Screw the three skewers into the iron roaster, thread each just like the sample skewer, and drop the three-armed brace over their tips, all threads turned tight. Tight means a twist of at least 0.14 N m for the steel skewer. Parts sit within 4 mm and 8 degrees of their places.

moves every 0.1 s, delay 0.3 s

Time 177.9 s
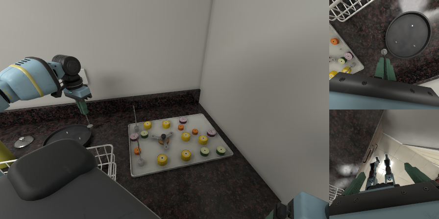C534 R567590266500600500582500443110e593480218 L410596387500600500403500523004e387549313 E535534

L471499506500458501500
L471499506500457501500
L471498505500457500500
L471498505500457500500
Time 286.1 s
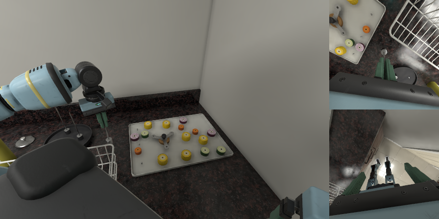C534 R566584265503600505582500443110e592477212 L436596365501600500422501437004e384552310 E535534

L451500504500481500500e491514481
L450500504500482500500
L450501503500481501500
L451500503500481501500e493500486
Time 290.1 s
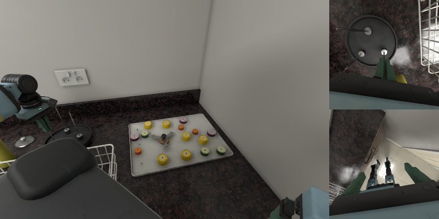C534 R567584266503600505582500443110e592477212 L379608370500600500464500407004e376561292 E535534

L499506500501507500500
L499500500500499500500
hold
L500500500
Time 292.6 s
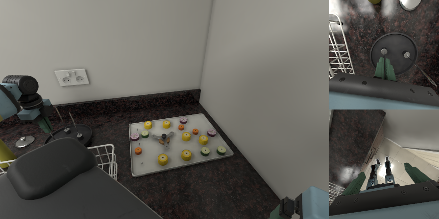C534 R567584266503600505582500443110e592477212 L379609370501600500529500596004e376558292 E535534

L500496499502554500500e499500497
L500496499503550500500e499501498
L500496499502531500500e498500496
L500496499502511499500
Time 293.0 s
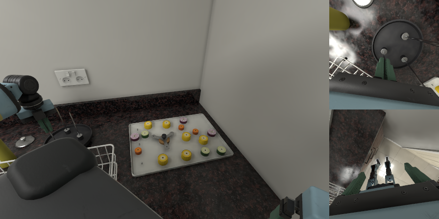C534 R567584266503600505582500443110e592477212 L379609370500600499589500545004e376557292 E535534

hold
hold
R500494498501500499500 L500499499500500500500
R500494498
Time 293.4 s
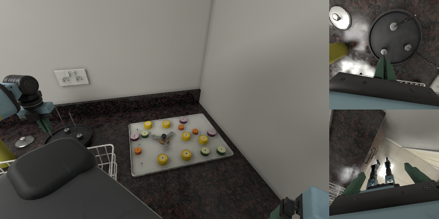C534 R567584266503600505582500443110e592477212 L379609370500600500598500518004e376557292 E535534

hold
hold
R500495499502500499500 L500499500500500500500
hold
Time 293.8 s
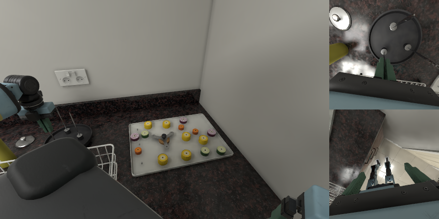C534 R567582265504600505582500443110e592477211 L379609370500600500598500518004e376557293 E535534

hold
R500500501
L501499500500500500510
L500500500
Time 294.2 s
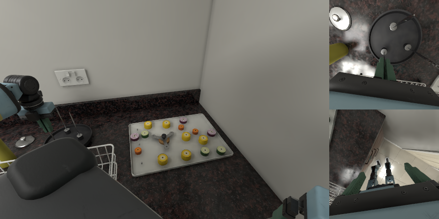C534 R566581265505600507582500443110e591476210 L379609370500600500598500518004e376557293 E535534

hold
L500497499501485499500
L500496499501462499500
L500498499500448499500e500503499
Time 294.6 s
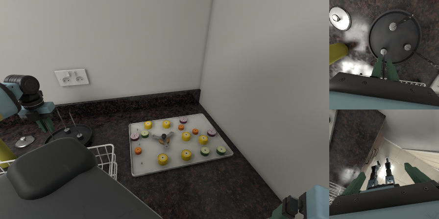C534 R566581265505600507582500443110e591476210 L379609370500600500598500518014e375557293 E535534

L500500500500445499500
L500500500500443499500
L500500500499442499500e500502500
L500500500499443499500
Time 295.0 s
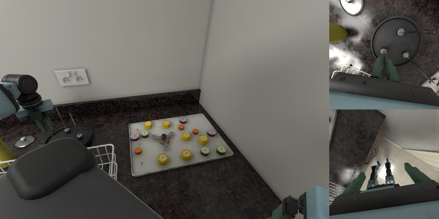C534 R566581265505600507582500443110e591476209 L378608370501600501565499576014e375557291 E535534

R500500500 L500500501499443499500
L500501500499443499500e501503502
L500500500499442499500
L500500500499442499500
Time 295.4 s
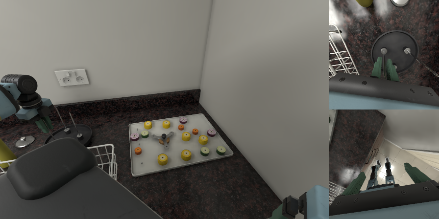C534 R566581265505600507582500443110e591476210 L379608370501600501495499600014e375558292 E535534

R500499500500500500500 L500499500499443500500e500502500
L500500500499443500500
L501500500500443499500
L500500500499442499500e500502500
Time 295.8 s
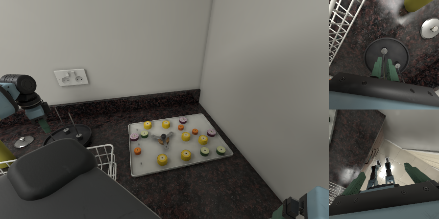C534 R566581265505600507582500443110e591476209 L378608370501600501414500551014e375559292 E535534

L500499500499442499500
L500500501499443499500
L500500500500443499500e500503499
L500500500500443500500
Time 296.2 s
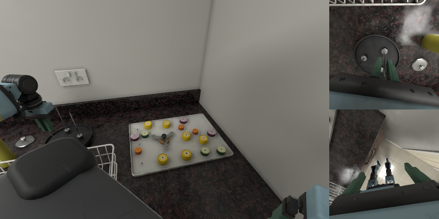C534 R566581265505600507582500443110e591476210 L379608370501600501403501478014e376559292 E535534

L500500500499443500500e501504501
L500500500499442499500
L500500500500442499500
L500500500499443499500e500503500
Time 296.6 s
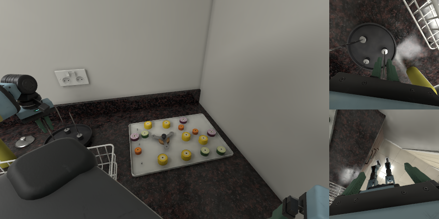C534 R566581265505600507582500443110e591476210 L379608370500600501463501407014e376560292 E535534

L500500500499443499500
L500500501500443499500
L500500500500443500500e501505501
L500500500499455500500
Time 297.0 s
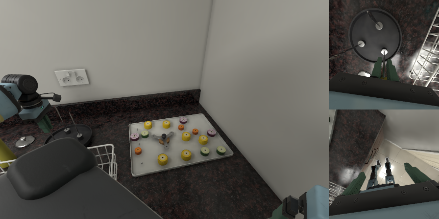C534 R566581265505600507582500443110e591476210 L379608370501600501548500412014e376561293 E535534

L500500500500479499500
L500499500500495499500
hold
hold
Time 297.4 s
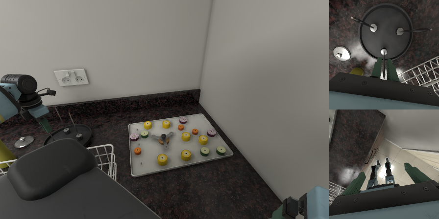C534 R566581265505600507582500443110e591476209 L378607370501600501590500456014e376562292 E535534

R500500500
hold
L500502500
hold
L499501500
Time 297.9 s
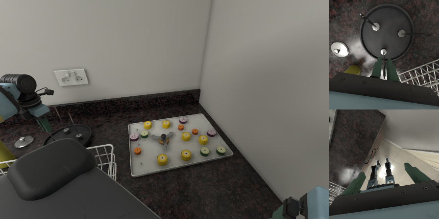C534 R566581265505600507582500443110e591476209 L378607370501600501590499456014e376562292 E535534

hold
hold
L500500500500500500485
hold
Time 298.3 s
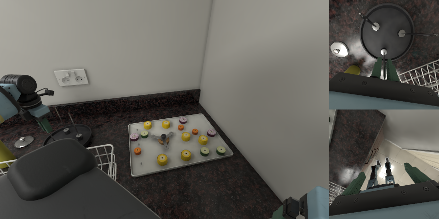C534 R566581265505600507582500443110e591476209 L378608370501600501590499456014e376562292 E535534

hold
L500500500500500500500
L500500500500504500500
L500500500500524500500
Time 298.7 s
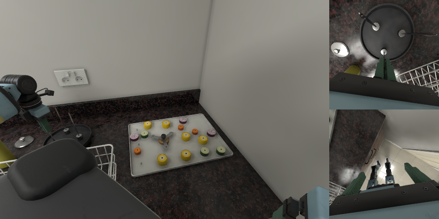C534 R566581265505600507582500443110e591476209 L378608370500600501590500456004e376562292 E535534

L500500500500545500500
L500500501500555501500e500498501
L500500501501557501500
L500500501501558501500
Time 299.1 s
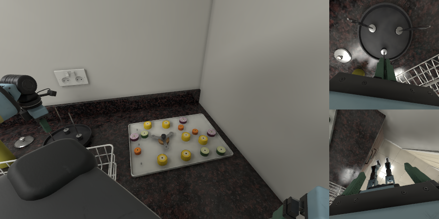C534 R566581265505600507582500443110e591476209 L378608370501600501561500421004e376561292 E535534

L500500501501558501500e499499499
L500500501501557501500
L500500501502557501500
L500500501502558501500e499500498
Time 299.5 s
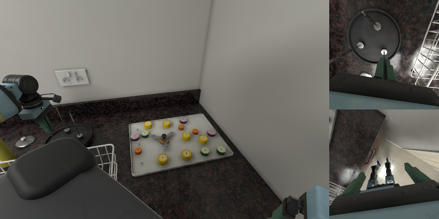C534 R566581265505600507582500443110e591476210 L379608370501600500479500402004e376560293 E535534

L500500501502557501500
L500500501502557500500
L500500501502558500500e499500497
L500500500502558500500
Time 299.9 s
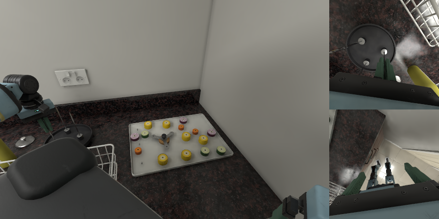C534 R566581265505600507582500443110e591476210 L379608370500600499418500443004e376559293 E535534

L500500500502557499500
L500500500502557499500e499501498
L500500500502557499500
L500500500501557500500
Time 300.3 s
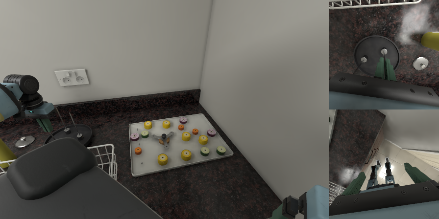C534 R566581265505600507582500443110e591476210 L379608370500600500407500537004e376558293 E535534

L500500500501557500500e500501500
L500500500501557500500
L500500500501557500500
L499500500501558500500
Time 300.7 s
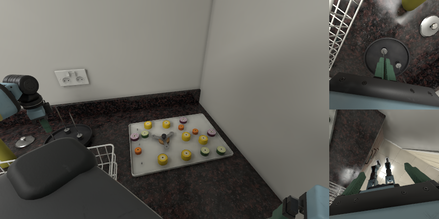C534 R566581265505600507582500443110e591476209 L379608370500600500467500594004e375558292 E535534

L499500500501558500500e499501499
L499500500502557500500
L499500501502557500500
L499500501502557500500e499500498
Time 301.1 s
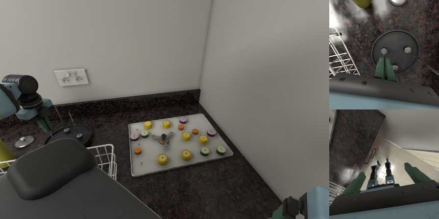C534 R566581265505600507582500443110e591476209 L379608370500600500541500591004e375557292 E535534

L499500501502553500500
L499500501502533500500
L500500501502512500500
hold
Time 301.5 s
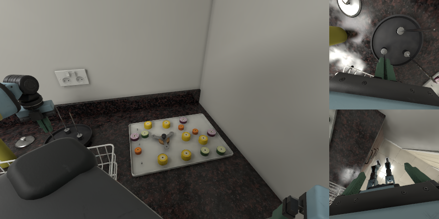C534 R566581265505600507582500443110e591476210 L379609370500600499595500530004e375557293 E535534

hold
L500500501501500499511
hold
L500500500
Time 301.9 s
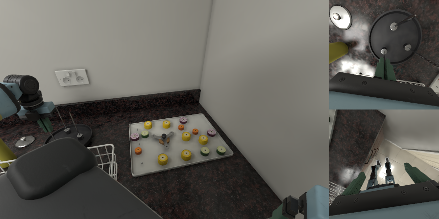C534 R566581265505600507582500443110e591476210 L379609370500600500598500520004e375557293 E535534

hold
L500500500500487500500
L500500500500464500500e500503499
L500500500500448500500
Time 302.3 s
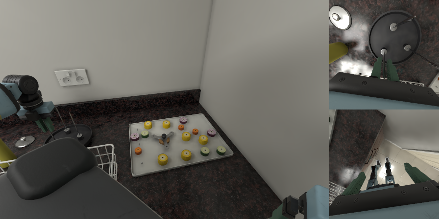C534 R566581265505600507582500443110e591476210 L379609370501600501598499522015e375557292 E535534

L500500500500443499500
L500500500499443499500e500503500
L500500500499443499500
L500500500499443500500
